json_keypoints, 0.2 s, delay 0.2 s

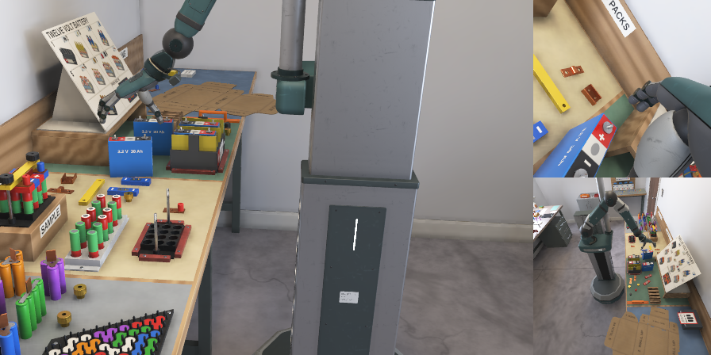R 33 571 967, 13 6 -99, -21 98 3, 96, tips 15 -25 115, 21 119 116, 4 120 117. Base. Camera -1457 184 1431, 93 2 -37, 4 -100 4
{"arm": {"points": [17.1, 563.3, 1085.8, 45.4, 514.2, 965.2, 20.7, 627.5, 969.0], "thumb": [15.2, -25.3, 115.1], "index": [21.0, 118.5, 115.8], "middle": [3.8, 119.7, 116.8]}, "base": [0.0, 0.0, 0.000]}

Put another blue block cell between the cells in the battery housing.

{"arm": {"points": [17.6, 564.9, 1061.1, 45.7, 515.8, 940.4, 20.8, 629.1, 944.4], "thumb": [15.2, -25.5, 115.0], "middle": [3.8, 119.8, 116.8]}, "base": [0.1, 0.0, 0.000]}
